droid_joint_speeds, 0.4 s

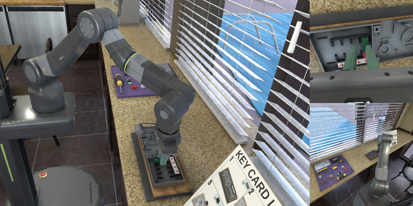R joints 47 60 46 7 81 -48, 472 -506 936, 0 17 -98, 2 98 17, 18. Torso joints 481. Base. Camera 261 -1140 1544, 23 83 -51, 97 -24 5

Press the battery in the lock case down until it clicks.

[-0.09, -0.13, 0.31, -0.26, -0.46, 0.15, 0.83, 0.000, 0.000, 0.000, 0.000]
